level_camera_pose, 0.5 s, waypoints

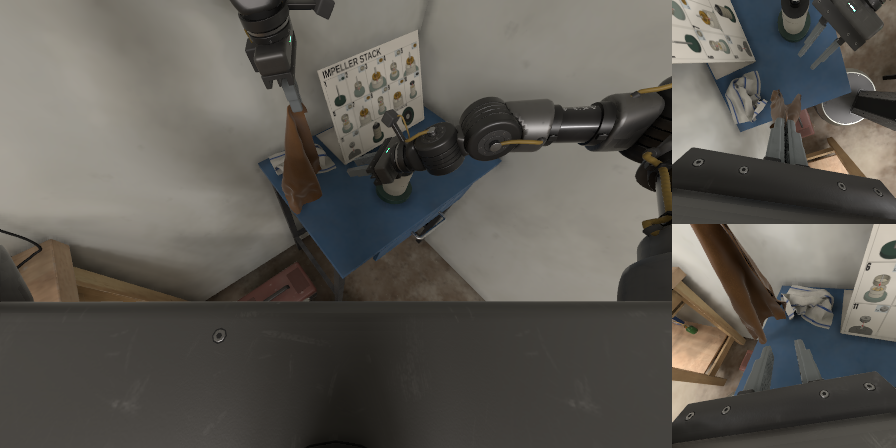R 52 440 400, -69 62 37, 47 0 88, 31. L -78 282 421, 15 98 9, 3 9 -100, 3. Base. Head 0 62. Camera 1439, 0 88 47, 100 0 0
R513610350431562537547500588031 L480570355515598509503509400003 B500500500 E500500

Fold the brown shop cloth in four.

R509612350422553534541501591026 L478567355517598504474509404003 B500500499 E503498
